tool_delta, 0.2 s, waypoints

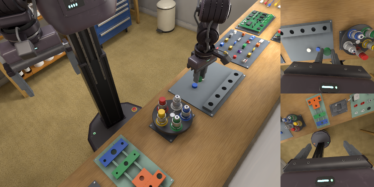R -249 323 337, 0 100 0, -83 0 -55, 110. L 182 583 558, 0 100 0, -82 0 -58, 25. Base. Camera 1581, -8 76 64, 99 10 0

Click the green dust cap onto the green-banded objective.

R500500500500500500500 L518550500500500500475 B500500500
